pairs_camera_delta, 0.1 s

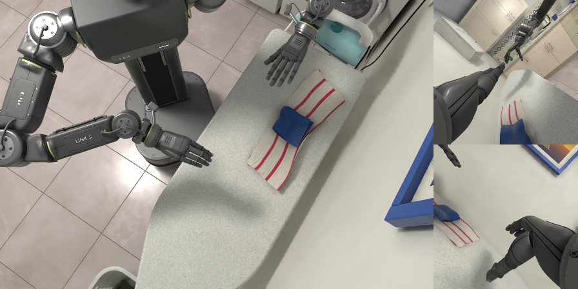R -57 24 979, 54 42 73, 76 14 -64, 81, tips 12 -10 103, 18 88 105, 3 90 105, -11 90 102, -23 85 87. L 182 -215 1039, -24 61 76, 47 -61 64, 24, tips 47 -87 63, 22 -120 82, 4 -127 89, -15 -122 82, -34 -103 72. Camera 2003, -1 -26 -96

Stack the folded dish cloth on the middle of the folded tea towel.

done
